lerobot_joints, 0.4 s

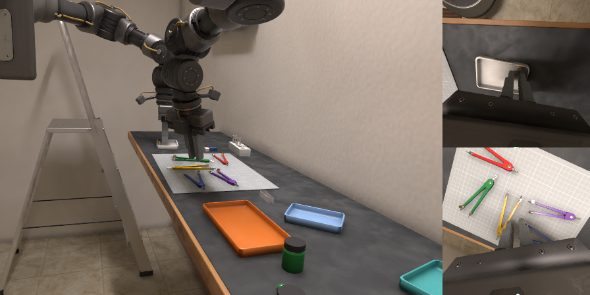R joints 90 6 -109 106 -66 -23 -18, 490 -12 51, 29 15 -95, 43 -90 -1, 13. L joints 90 39 -112 91 -68 -1 121, 537 326 21, 0 0 -100, 35 93 0, 11. Torso joints 744. Base. Camera 105 -786 257, 50 84 -21, 87 -50 6
{"right_j1.pos": 89.9, "right_j2.pos": 6.3, "right_j3.pos": -108.7, "right_j4.pos": 106.1, "right_j5.pos": -65.8, "right_j6.pos": -22.9, "right_j7.pos": -17.9, "right_grip.pos": 12, "left_j1.pos": 89.6, "left_j2.pos": 39.4, "left_j3.pos": -111.9, "left_j4.pos": 91.4, "left_j5.pos": -67.5, "left_j6.pos": -0.8, "left_j7.pos": 121.1, "left_grip.pos": 10, "t1.pos": 743.8, "forward.pos": 0.0, "left.pos": 0.0, "turn_left.pos": 0.0}

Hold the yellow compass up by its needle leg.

{"right_j1.pos": 92.5, "right_j2.pos": -4.8, "right_j3.pos": -108.8, "right_j4.pos": 84.1, "right_j5.pos": -70.7, "right_j6.pos": 1.4, "right_j7.pos": -2.9, "right_grip.pos": 12, "left_j1.pos": 89.8, "left_j2.pos": 39.3, "left_j3.pos": -112.3, "left_j4.pos": 91.5, "left_j5.pos": -67.4, "left_j6.pos": -0.7, "left_j7.pos": 121.2, "left_grip.pos": 10, "t1.pos": 743.4, "forward.pos": 0.0, "left.pos": 0.0, "turn_left.pos": 0.0}
